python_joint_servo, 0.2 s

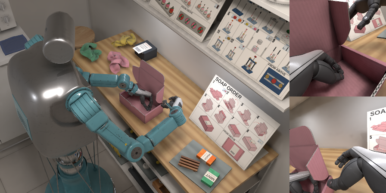R joints 27 24 -11 80 76 -59 8, 546 -165 929, -9 80 -59, 99 11 0, 47, tips 15 16 125, 21 77 125, 4 78 125. L joints 30 4 -44 76 21 -46 40, 497 -62 818, -8 -47 -88, -98 19 -1, 0, tips 16 -42 124, 21 -53 125, 4 -45 121. Torso joints 362. Base. Camera -255 -1020 2170, 42 56 -72, 81 -58 2
right.servo_j([0.472, 0.414, -0.187, 1.399, 1.322, -1.025, 0.138])
right.gripper.move(0.047)
right.move_thumb(0.015, 0.016, 0.125)
right.move_index(0.021, 0.077, 0.125)
right.move_middle(0.004, 0.078, 0.125)
left.servo_j([0.525, 0.066, -0.774, 1.330, 0.375, -0.806, 0.691])
left.gripper.move(0.000)
left.move_thumb(0.016, -0.042, 0.124)
left.move_index(0.021, -0.053, 0.125)
left.move_middle(0.004, -0.045, 0.121)
torso.move(0.362)
base.move(0.000, 0.000, 0.000)

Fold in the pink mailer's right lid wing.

right.servo_j([0.476, 0.413, -0.188, 1.395, 1.322, -1.028, 0.138])
right.gripper.move(0.048)
right.move_thumb(0.015, 0.017, 0.125)
right.move_index(0.021, 0.078, 0.125)
right.move_middle(0.004, 0.077, 0.125)
left.servo_j([0.516, 0.068, -0.777, 1.312, 0.375, -0.794, 0.685])
left.move_thumb(0.016, -0.045, 0.123)
left.move_index(0.021, -0.050, 0.124)
left.move_middle(0.004, -0.049, 0.125)
